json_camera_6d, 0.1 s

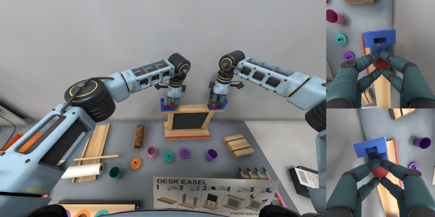R 276 -36 586, 5 66 75, -17 74 -65, 0, tips 20 -7 131, 19 9 131, -19 6 131, -19 -9 131. L 47 -28 581, -4 61 79, 4 -79 61, 0, tips 21 5 131, 19 -8 131, -19 -6 129, -19 10 131. Base. Head 0 48. Camera 691, 0 -67 -74
{"right": {"position": [0.276, -0.036, 0.586], "rotation": [0.985, 0.093, -0.148, -0.168, 0.743, -0.648], "gripper": 0.000, "thumb": [0.020, -0.007, 0.131], "index": [0.019, 0.009, 0.131], "middle": [-0.019, 0.006, 0.131], "ring": [-0.019, -0.009, 0.131]}, "left": {"position": [0.047, -0.028, 0.581], "rotation": [-0.998, -0.058, -0.012, 0.039, -0.794, 0.607], "gripper": 0.000, "thumb": [0.021, 0.005, 0.131], "index": [0.019, -0.008, 0.131], "middle": [-0.019, -0.006, 0.129], "ring": [-0.019, 0.010, 0.131]}, "base": [0.000, 0.000, 0.000], "head": [0.001, 0.837]}

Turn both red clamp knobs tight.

{"right": {"position": [0.277, -0.035, 0.589], "rotation": [0.859, 0.352, -0.372, -0.510, 0.659, -0.553], "gripper": 0.000, "thumb": [0.019, 0.005, 0.124], "index": [0.019, -0.011, 0.121], "middle": [-0.019, -0.013, 0.120], "ring": [-0.019, 0.011, 0.121]}, "left": {"position": [0.047, -0.027, 0.585], "rotation": [-0.760, -0.540, 0.362, 0.647, -0.583, 0.491], "gripper": 0.000, "thumb": [0.019, -0.006, 0.125], "index": [0.019, 0.011, 0.121], "middle": [-0.019, 0.011, 0.121], "ring": [-0.019, -0.011, 0.121]}, "base": [0.000, 0.000, 0.000], "head": [0.004, 0.837]}
